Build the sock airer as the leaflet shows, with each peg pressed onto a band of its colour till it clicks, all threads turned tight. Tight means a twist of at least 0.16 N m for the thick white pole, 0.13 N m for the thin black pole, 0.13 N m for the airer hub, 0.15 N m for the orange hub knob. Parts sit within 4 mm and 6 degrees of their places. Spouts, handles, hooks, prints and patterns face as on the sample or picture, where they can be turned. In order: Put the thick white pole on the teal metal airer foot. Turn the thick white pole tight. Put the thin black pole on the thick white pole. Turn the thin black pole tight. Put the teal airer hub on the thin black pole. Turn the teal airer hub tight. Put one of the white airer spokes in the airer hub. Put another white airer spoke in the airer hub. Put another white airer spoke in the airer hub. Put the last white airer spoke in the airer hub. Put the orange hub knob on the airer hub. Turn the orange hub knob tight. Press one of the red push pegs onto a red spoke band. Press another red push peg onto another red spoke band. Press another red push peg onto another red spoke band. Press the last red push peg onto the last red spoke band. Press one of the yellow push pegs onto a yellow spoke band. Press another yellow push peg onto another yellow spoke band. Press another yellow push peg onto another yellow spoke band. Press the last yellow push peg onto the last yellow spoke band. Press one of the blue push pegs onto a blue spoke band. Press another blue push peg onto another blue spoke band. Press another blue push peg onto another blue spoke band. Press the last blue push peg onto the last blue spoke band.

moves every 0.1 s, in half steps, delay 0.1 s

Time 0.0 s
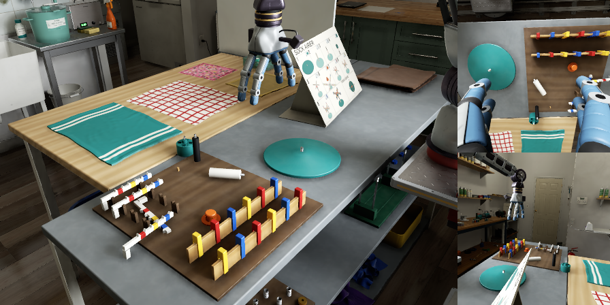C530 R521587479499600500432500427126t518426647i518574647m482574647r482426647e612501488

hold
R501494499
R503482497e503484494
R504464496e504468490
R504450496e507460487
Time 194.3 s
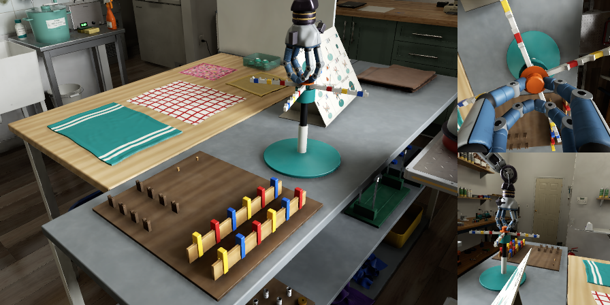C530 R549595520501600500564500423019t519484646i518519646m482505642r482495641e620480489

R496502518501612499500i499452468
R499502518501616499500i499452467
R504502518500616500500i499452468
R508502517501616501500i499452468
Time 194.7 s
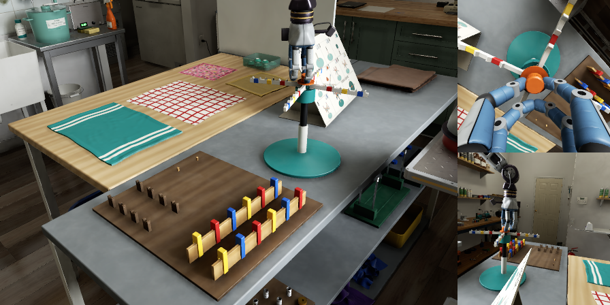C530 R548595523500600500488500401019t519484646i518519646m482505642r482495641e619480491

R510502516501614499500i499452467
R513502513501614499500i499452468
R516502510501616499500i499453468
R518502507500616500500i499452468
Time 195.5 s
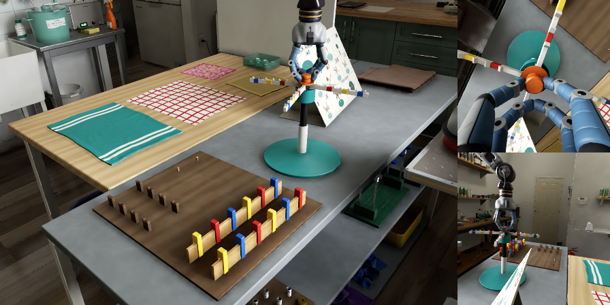C530 R554595527499600500402499522019t519484646i518519646m482505642r482495641e623479491

R514502489500616500500i499452467
R511502486499616499500i499452467
R507502484500616497500i499452467
R504502482501616499500i499452467
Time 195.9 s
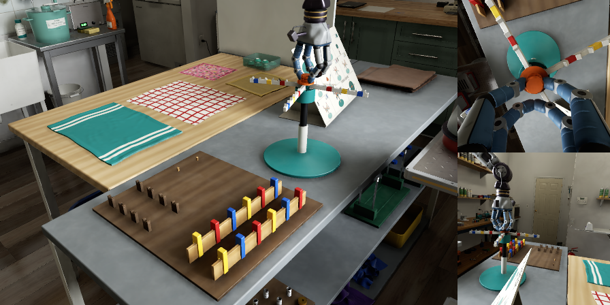C530 R557595524499600500451499587019t519484646i518519646m482505642r482495641e625478489

R501502482500616500500i499452467
R497502483500616500500
R493502484500616500500
R490502484500614500500
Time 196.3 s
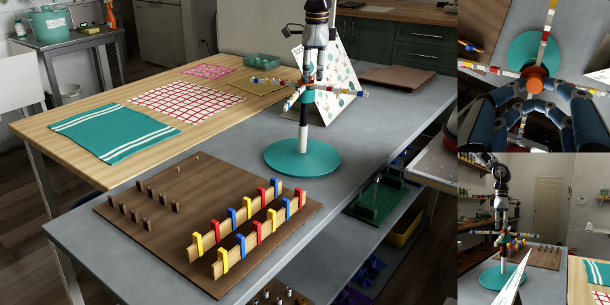C530 R557595521500600501532499595019t519484646i518519646m482505642r482495641e626478488

R487502487500614500500
R484502490501616499500
R483502494501616499500
R482502499500612500500
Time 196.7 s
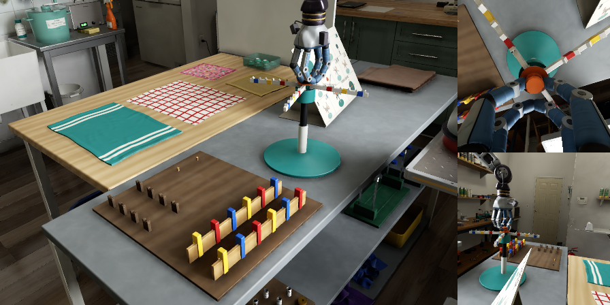C530 R554595518500600501592499540019t519484646i518519646m482505642r482495641e625478487

R484502501500594500500
R489502503500570500500
R493502501500538500500
R499502501500514500500
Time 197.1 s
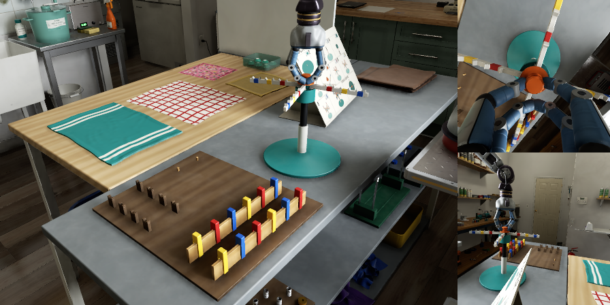C530 R551595518500600501598500479019t519484646i518519646m482505642r482495641e622479488

hold
hold
R500500500500500500500
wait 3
R500502500500496500500t500528485i499457474m500472481r500528481
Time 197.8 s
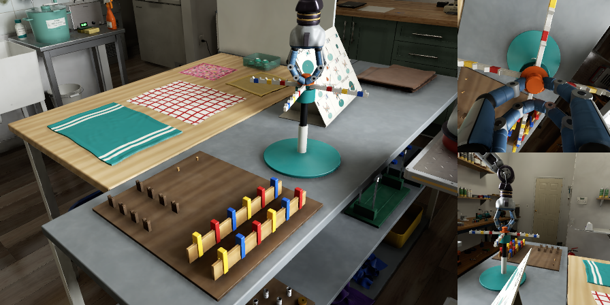C530 R551595518500600501597500477019t519484646i518519646m482505642r482495641e622479488

R500502500500492500500t500512495i499480492m500487493r500513493
R500502500500492500500t500499500i500500501m500501500r500499500
R500502500500492500500m500502500r500498500
R500504500500492500500i500501500m500502500r500498500
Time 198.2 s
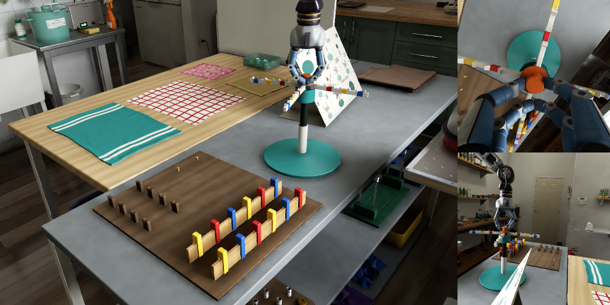C530 R551595518500600501598500481022t519482646i518520647m482507642r482494642e622479488

R501504501500488500500t500500499i500501500
R506502500500470500500t500498500i500502500m500502500r500498500
R508502500500446500500t500494500i500506500m500508501r500492501
R513500501500418500500t500490500i500510500m500515503r500485503
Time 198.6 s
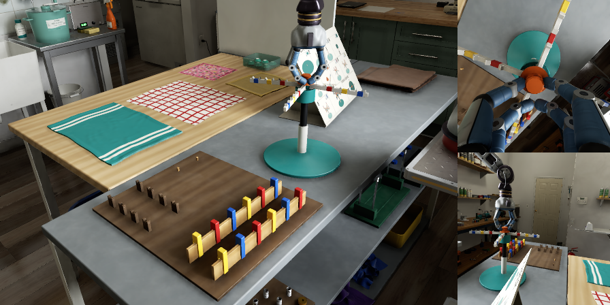C530 R552595518500600501600500498025t519481646i518521646m482509642r482492642e623479488

R516498504499398501500t500493500i500511500m500514503r500485503
R517498509497388500500t500498501i500509501m500511503r500489503
R516498510500386500500i500501501
R513498513500386500500t500501500i500496500
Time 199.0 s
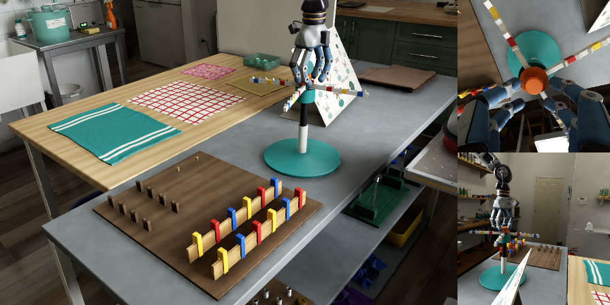C530 R555595519500600500576500565043t519473647i518532647m482524646r482476646e625478487

R510496516499386501500i500494500
R504498518497386500500
R500498517500384500500r500499500
R497500517500384500500
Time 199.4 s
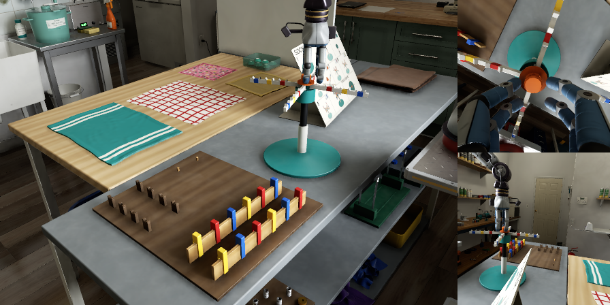C530 R557594522500600500503500600037t519474647i518527647m482525647r482475646e626478488

R494500517500386500500
R490500516500386500500
R487500513500386500500
R487500510500386500500
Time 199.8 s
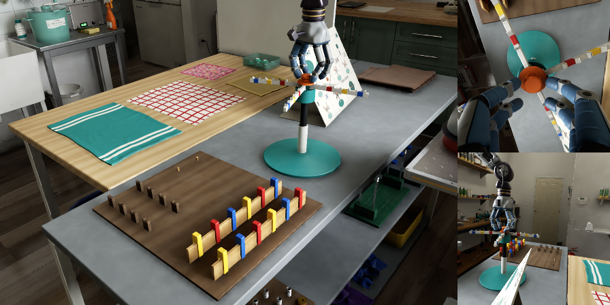C530 R555594526500600500428500570037t519474647i518526647m482525647r482474646e625478490

R484500507499386501500
R483500503499386501500
R483500500500386500500
R484500496500384500500
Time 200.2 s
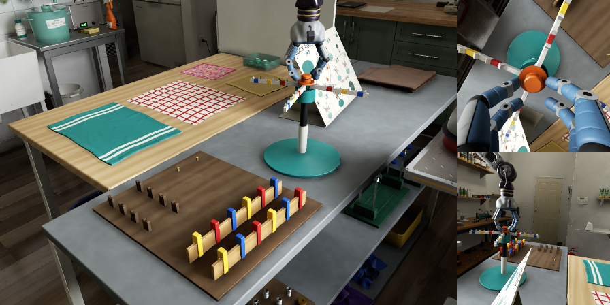C530 R552594527500600500400500495037t519474647i518526647m482525647r482474646e622479491

R484500493500384500500
R486500489500386500500
R487500487500386500500
R492500486499386501500
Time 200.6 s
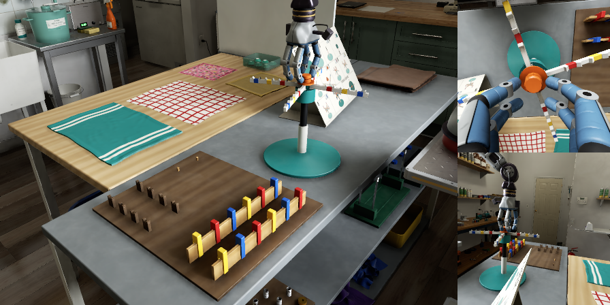C530 R549594525500600501437501422037t519474647i518526647m482525647r482474646e620480491

R494500483499386501500
R499500482500386500500
R501500482500386500500
R506500483500386500500
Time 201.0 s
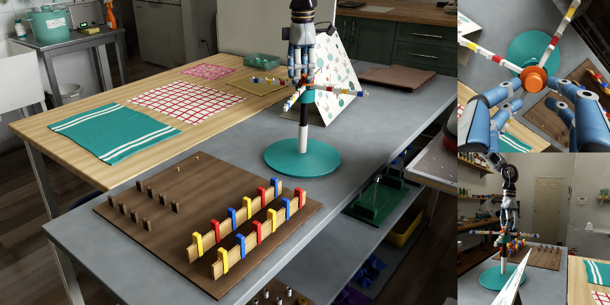C530 R548594522500600501515500401037t519474647i518526647m482525647r482474646e620480490

R509500486499388501500
R508500489499406501500
R507500493500432500500
R504500496500462500500
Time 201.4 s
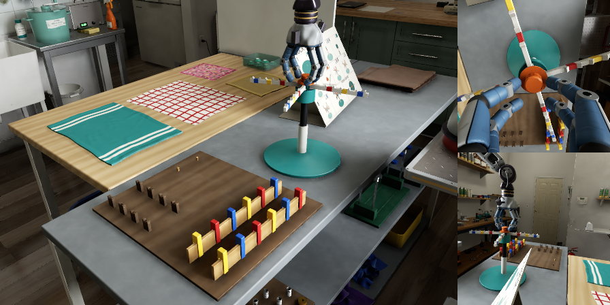C530 R550594519500600500580500440037t519474647i518526647m482525647r482474646e622479488

hold
hold
hold
R500500500500504500500t500503500i500496500m500497500r500503500
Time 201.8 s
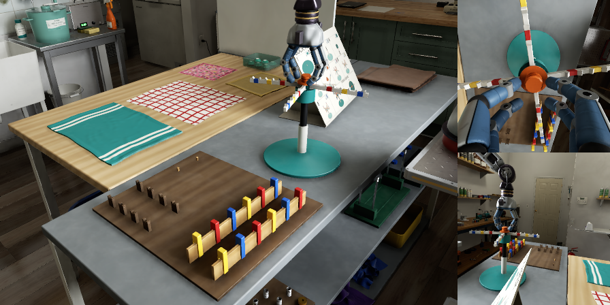C530 R550594519500600500583500445037t519474647i518526647m482525647r482474646e622479488

R499500501500510500500t500507500i500493500m500493500r500506500
R497500503500524500500t500510500i500490500m500490500r500509500
R494500506500544500500t500511500i500489500m500490500r500511500
R493500510501574499500t500508497i500486495m500488496r500512496
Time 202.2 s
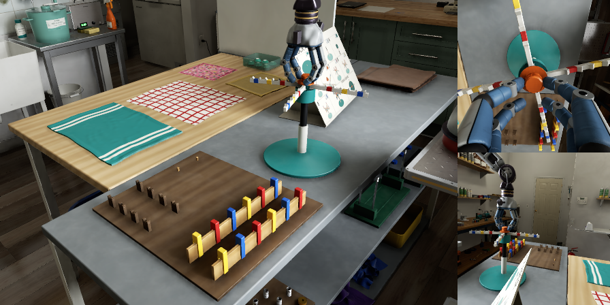C530 R550594519500600500576500435025t519480647i518521647m482518647r482481646e622479488

R491502514501600499500t500520489i500468483m500473485r500527486
R493502516500614500500t500531481i500454468m500463473r500537474
R496500518500616500500t500532481i500455469m500470478r500530479
R500496517500616500500t500534481i500453468m500469479r500531479
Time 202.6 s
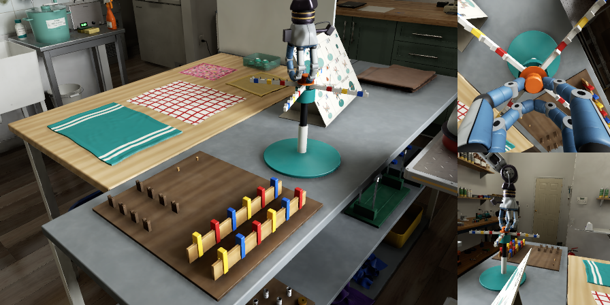C530 R548595522500600500514500401020t519482646i518518646m482504640r482495640e620480489

R503496517501618499500
R507496516501618499500
R511496514500616500500
R514494511500616500500
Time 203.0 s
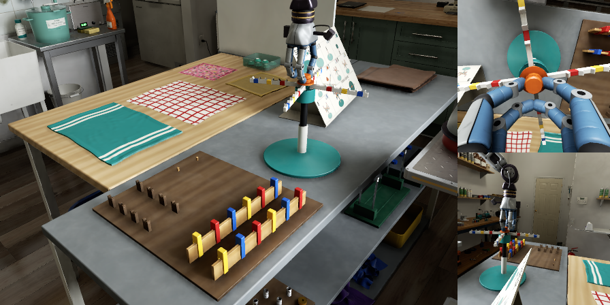C530 R549595525500600501435500424020t519483645i518518646m482504641r482495641e620480491

R516496510500616500500
R517496506499616499500
R518494501499618499500
R517496497499618499500
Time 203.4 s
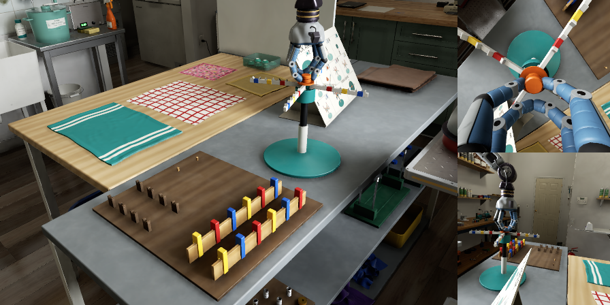C530 R552595527500600500400500498020t519483645i518518646m482504641r482495641e622479491

R517496494501616499500
R514494492500616500500
R513496487500616500500
R510496484500618500500
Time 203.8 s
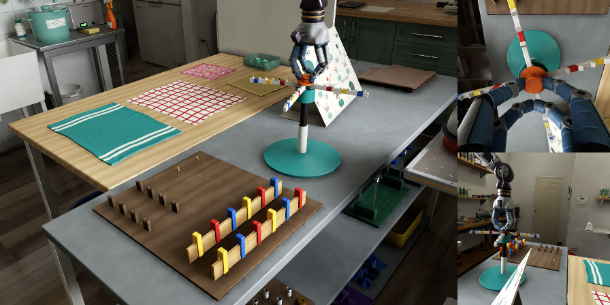C530 R556595525500600500432500573020t519483645i518518646m482504641r482495641e624478490

R506494483500618500500
R503496483500616500500
R500496483500616500500
R496496484500616500500
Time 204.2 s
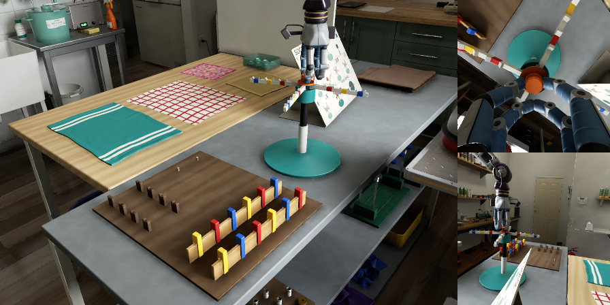C530 R557595522500600500510500600020t519483645i518518646m482504641r482495641e626478488

R493496484500618500500
R489496486501618501500
R486496489501616501500
R484496493501616499500
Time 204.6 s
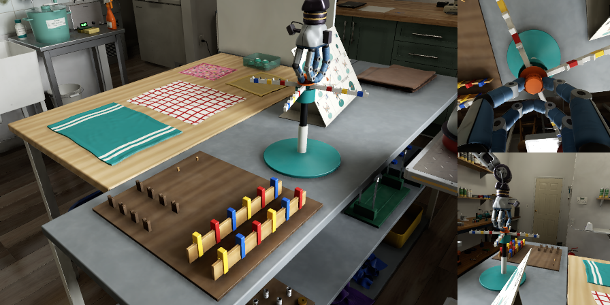C530 R555595519500600500581500559020t519483645i518518646m482504641r482495641e625478488

R484496496501614499500
R486496497501594501500
R490494499501570501500
R494494500500538500500
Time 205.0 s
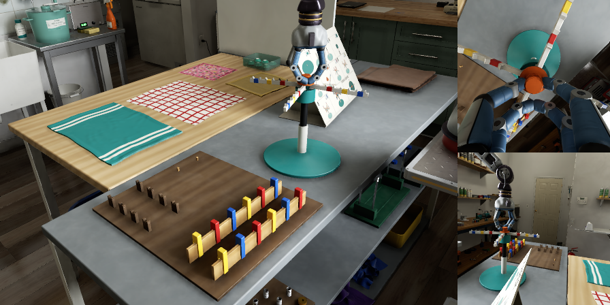C530 R552595518499600500599501489020t519483645i518518646m482504641r482495641e623478488

R499496501501514499500
hold
hold
hold
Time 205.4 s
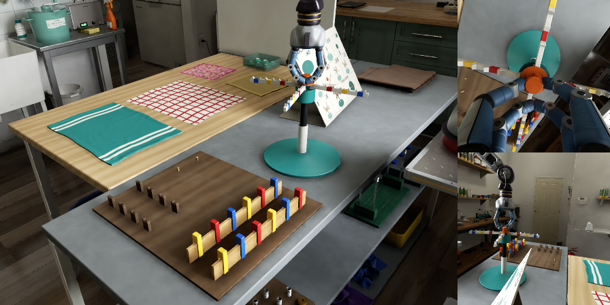C530 R551595518500600500598500478020t519483645i518518646m482504641r482495641e623479488

hold
R500494500500496500500t500518493i500473488m500483491r500517491
R501494499500494500500t499500500i500499500m500499500r500501500
R501496499500492500500t500499500i500500501m500501500r500499500
R501498499500492500500i500500499
R501500501501492499500t500501499i500499499m500500499r500500499
